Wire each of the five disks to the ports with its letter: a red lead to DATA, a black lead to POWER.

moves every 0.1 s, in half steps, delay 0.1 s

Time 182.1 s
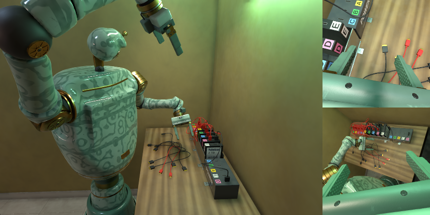C520 R507505406539578550546531416110e435495338 L531634481521573435402518488076e455601550

L473576485468480507500e424546428
L479584487468480507500e438544424
L483586488468482507500e456538427
L486572491475486507500e474528444
L489552494482490505500
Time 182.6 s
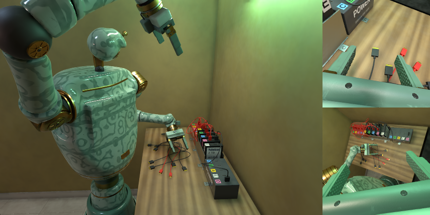C520 R507505406539578550546531416110e435495338 L525652478530555422405506468076e438612532

L494528498491494501500
hold
L500500500
hold
L501500498500500500460
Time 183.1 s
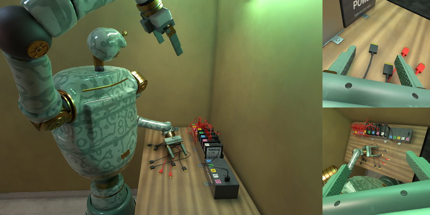C520 R507505406539578550546531416110e435495338 L523661477534547418408500462076e436615527

L506506489500502500460
L511514478500502500460
L516520469500504500500
L519522466
L520522462502504501500
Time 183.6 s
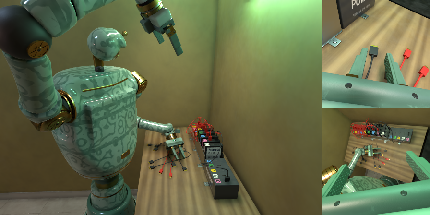C520 R507505406539578550546531416110e435495338 L524664474533547418407500463034e439617525

L518524464
L512528476
L504528489
L501520498500500500500e505508485
L500512500
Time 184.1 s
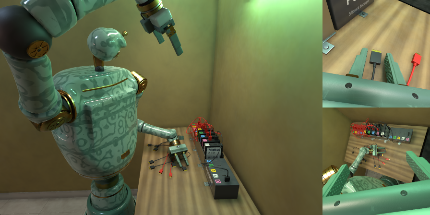C520 R507505406539578550546531416110e435495338 L529670466531547417406500465034e445621520

L500506500
hold
hold
L500498500500500500466
hold
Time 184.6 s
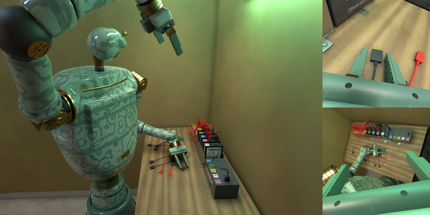C520 R507505406539578550546531416110e435495338 L529673466531547417406500465034e445622519

hold
hold
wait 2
L497474501501506496500
L501446498501512490500
L510420488502518482500
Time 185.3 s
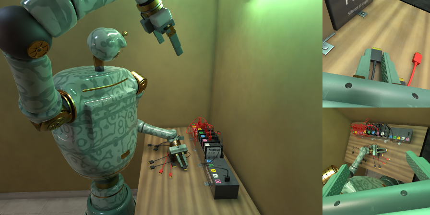C520 R507505406539578550546531416110e435495338 L529669466529547417405502468021e445621520

L522408477503522478500e530494526
L535414463504526474500e552502516
L544428453503528471500e569508507
L543444457503528471500e571508501
L536454465505526472500
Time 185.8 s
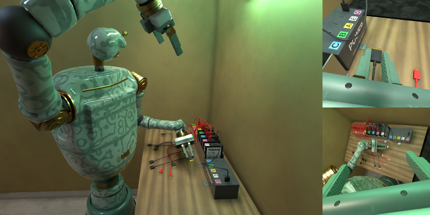C520 R507505406539578550546531416110e435495338 L537649457521544413403524489021e455620526

L528462471503526471500
L523466474503526471500
L520472477503526471500
L519476481505526472500
L516478482505526470500
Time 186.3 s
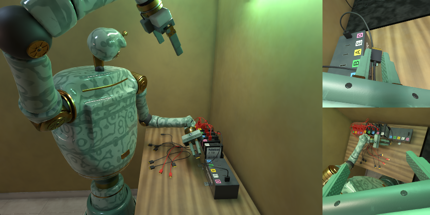C520 R507505406539578549546531416110e435495338 L544640450510543410413548513021e470621525

L516478484503526470500
L516480484503524471500e538500487
L514484483505524472500e535500484
L512490483505526470500
L509492484503526470500
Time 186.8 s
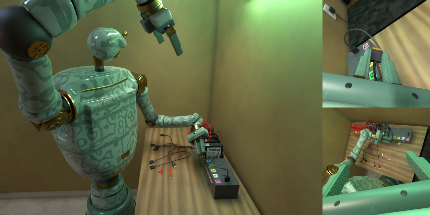C520 R507505406539578549546531416110e435495338 L548635445501545411434567533021e481620523

L509494486503524470500
L511494487505524470500
L511494487505526470500
L511494487505526470500
L509494486505524472500
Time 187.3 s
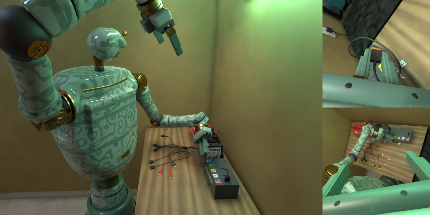C520 R507505406539578549546531416110e435495338 L550634441494549413464580548021e489619520

L509494486505524472500
L508496488505526470500e526498479
L510496488505526470500
L510496488505526470500
L509494490505524470500
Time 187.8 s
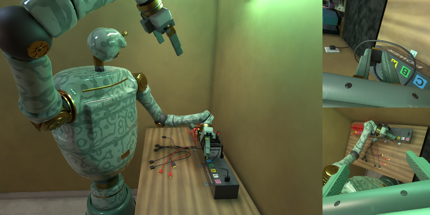C520 R507505406539578550546531416110e435495338 L553633438488555418498583556021e496618515

L507494490505524470500
L508496488505526470500
L510496488505526470500
L509496490505526472500
L509496490506526473500
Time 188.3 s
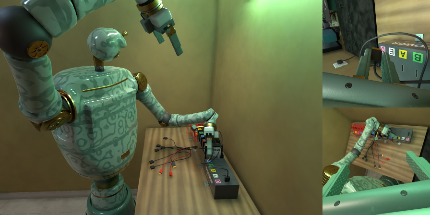C520 R507505406539578549546531416110e435495338 L555632435485563424533576556021e502616512

L509496490507526471500e519494479
L509496490507526471500
L509496490506526473500
L509496490508526473500
L509498490509526471500
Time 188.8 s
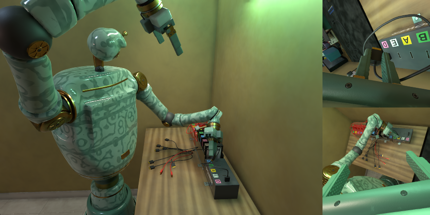C520 R507505406539578550546531416110e435495338 L558632432485571431563560548021e508614507

L509496490509526471500
L511496491507526471500
L511496491506526473500
L511496491508526473500e511496478
L512494489510526474500
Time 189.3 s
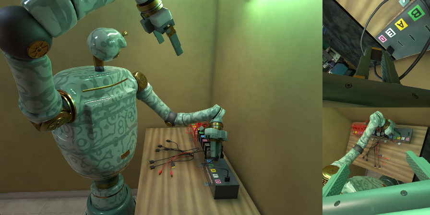C520 R507505406539578549546531416110e435495338 L561631430488579440586538534021e512611503

L512494487510526474500
L514498488510526474500
L518506489512526474500
L527536494512526474500
L534564498512524476500
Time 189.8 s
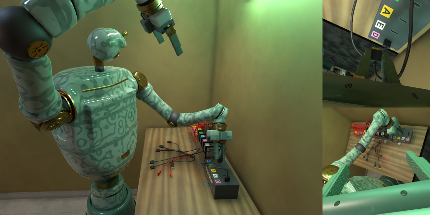C520 R507505406539578549546531416110e435495338 L565632427495587450598514514021e516609497

L532570499508518482500
L525556501506512487500
L512532502
L504512501501500496500
L499502502501500498500e495504494
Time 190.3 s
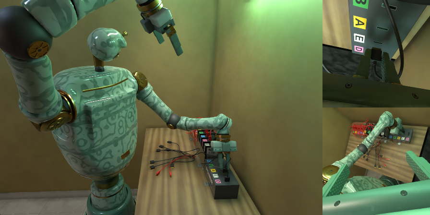C520 R507505406539578549546531416110e435495338 L571645427499590456600502502021e515610492

hold
hold
hold
hold
hold
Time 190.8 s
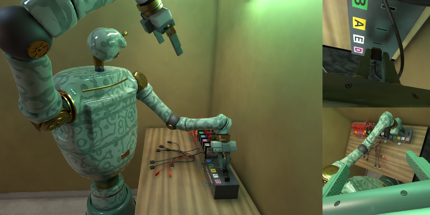C520 R507505406539578550546531416110e435495338 L571646427500590456600501502021e514611491

hold
hold
hold
hold
hold
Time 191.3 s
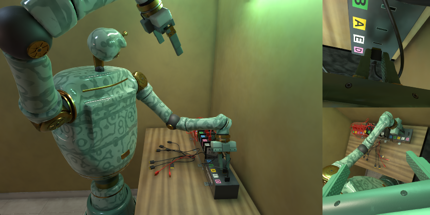C520 R507505406539578550546531416110e435495338 L571646427499590456600501502021e514611491

hold
hold
L500508500
L500516500499500497500
L498522499
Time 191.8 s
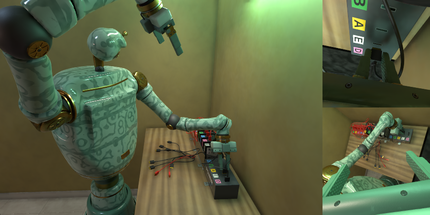C520 R507505406539578550546531416110e435495338 L571646427500590456600501502021e514611491

L498522499
L500520500
L499522502
L500528500
L498532499
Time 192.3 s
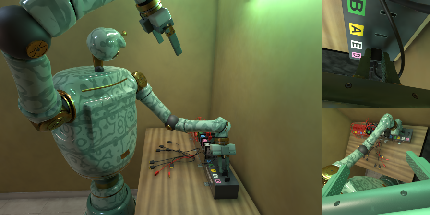C520 R506505406539578549546530416110e435495338 L571650427501589454600500502021e512612491

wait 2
L498526499
L498524499
L498512499
L498500499
L498498499
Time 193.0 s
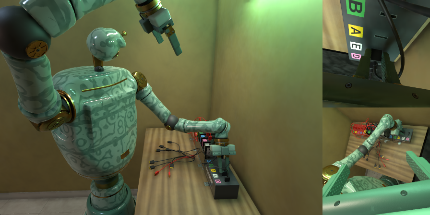C520 R506505406539578549546530416110e435495338 L571651427501589454600500502021e512612492

hold
hold
hold
L498498499499500502511
hold
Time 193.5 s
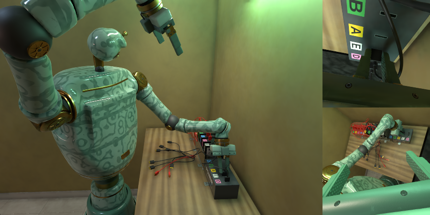C520 R507505406539578550546531416110e435495338 L571651427501590456600500502021e512612491

hold
hold
L501496503
L501476511
L499452523
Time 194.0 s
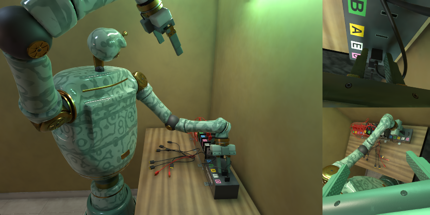C520 R507505406539578550546531416110e435495338 L571650427500590455600501502032e513612491

L493430536501496503500
L486420544504490508500
L475440540506482514500e509486537
L463472532508476521500
L457492524507472523500
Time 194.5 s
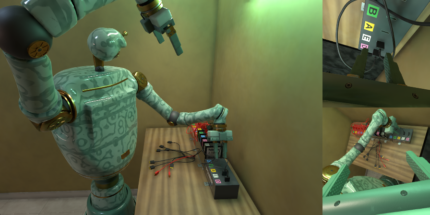C520 R507505406539578550546531416110e435495338 L567635436498591458599507511032e515609500

L454498521507472523500
L454502521509472526500
L456502520509472526500
L456502520509472524500e497494530
L454502519509472524500e495494530
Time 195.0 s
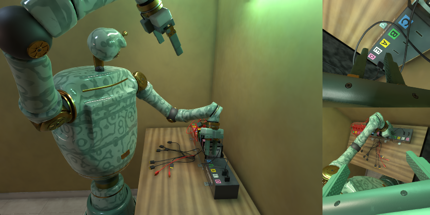C520 R507505406539578550546531416110e435495338 L557634440489592463591524534032e515607509

L455502517507472525500e494492532
L459502518507472525500e494490532
L459506517509472524500
L462508515509472524500
L462510515507472523500
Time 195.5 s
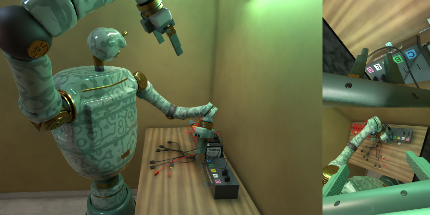C520 R507505406539578550546531416110e435495338 L546635445479592466572538558032e513605517

L462508515507472523500
L464508516507472523500
L464510516507472523500
L464510514507472523500e485500522
L464508514509472524500e485500522
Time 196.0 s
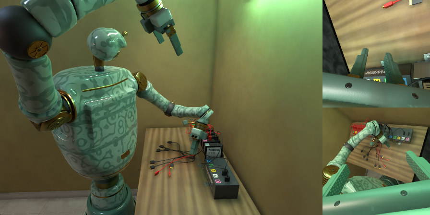C520 R507505406539578550546531416110e435495338 L536638449469588465545546577032e511603524

L462508513509472524500
L462508513507472523500
L462510515507472523500
L464508514507472523500
L464508514509472524500
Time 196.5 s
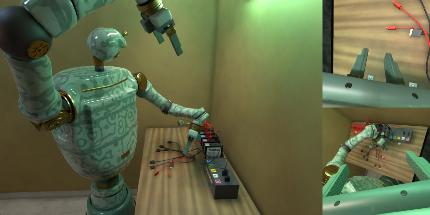C520 R507505406539578550546531416110e435495338 L526641453459583462510545588032e506602531

L465508512509472524500e478498523
L464508514507472523500e474500523
L464508514507472523500
L464508514507472523500
L465508512507472523540
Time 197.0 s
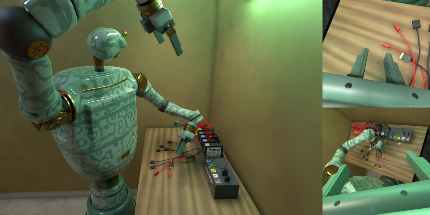C520 R507505406539578550546531416110e435495338 L517643456452576457478537590032e501601537

L465508512507472523540
L465510512509472524539
L464512514509472524500e466496523
L462518513507472523500
L460530513507472523500
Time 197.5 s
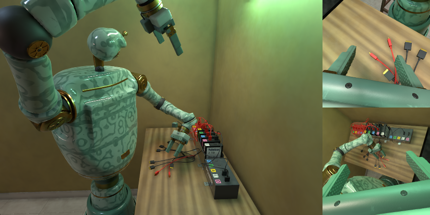C520 R507505406539578550546531416110e435495338 L508646460449569449449523583076e494599544

L460542515507472523500
L460552515509472524500
L460556515508472521500
L465548512507478517500e453516502
L474534511505484512500
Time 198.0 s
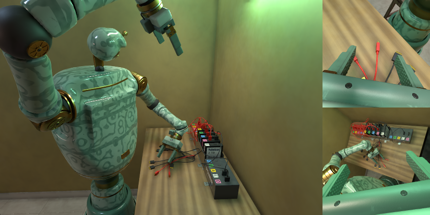C520 R507505406539578550546531416110e435495338 L497658463449563441427504568076e482601548

L487518507504492508500
L496506501501496503500
hold
L500500500
L498500499500500500460
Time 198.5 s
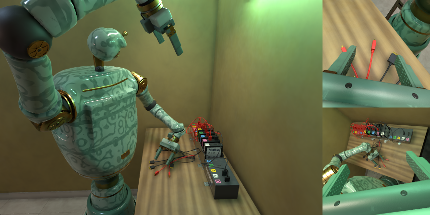C520 R507505406539578550546531416110e435495338 L495661464450561439423500563076e477602548

L493504489500500500460
L486510477500500500460
L480516469500500500481
L477520466
L479518468
